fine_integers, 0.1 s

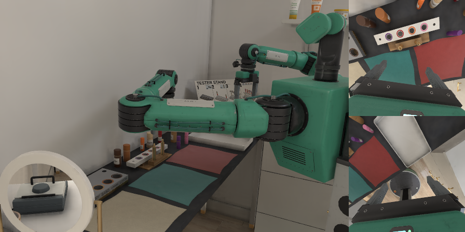R 487 -122 266, 0 0 -100, 0 -100 0, 110. L 550 290 162, 0 0 -100, 0 -100 0, 110. Base. Camera -492 1059 567, 76 -60 -26, -61 -79 3
48730,-12174,26555,31406,-10,-63,11000,54955,28960,16242,31397,-1,-68,11000,0,0,0

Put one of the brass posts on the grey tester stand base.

48666,-12186,26563,31420,-5,-23,11000,54871,28931,16306,31412,5,-19,11000,2406,1494,-501
